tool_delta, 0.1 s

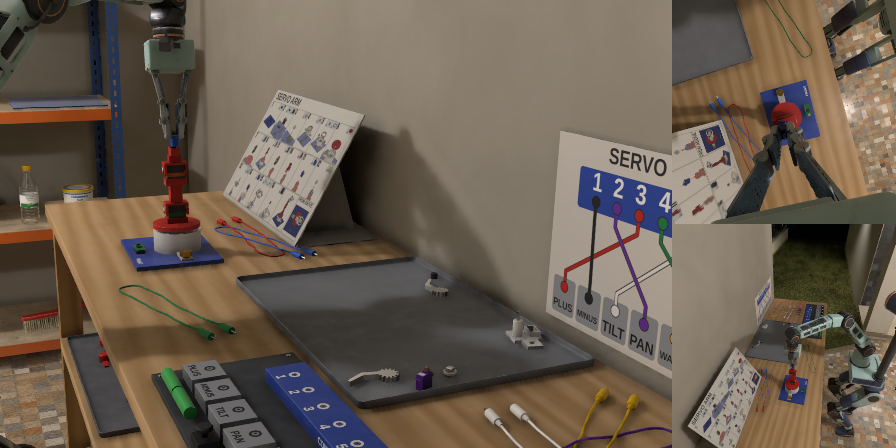R -336 271 1794, 5 99 -16, -93 -1 -37, 11. Base. Camera 540, 0 25 97, 100 -1 0

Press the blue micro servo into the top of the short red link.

R499500504500500500489 B500500500
